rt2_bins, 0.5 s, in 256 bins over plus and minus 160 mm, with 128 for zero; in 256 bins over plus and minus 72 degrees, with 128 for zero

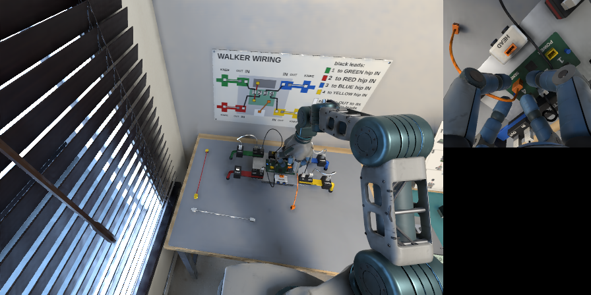R 584 -6 111, 1 1 -100, 100 4 1, 24, tips 0 -24 157, 30 0 158, 0 19 157, -24 0 158. Base. Camera 17 178 806, 65 13 -75, 19 -98 0

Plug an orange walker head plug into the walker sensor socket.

0 122 134 132 128 128 128 216 128 128 128 128 128 128 128 128 128 128 128 128 128 128 128
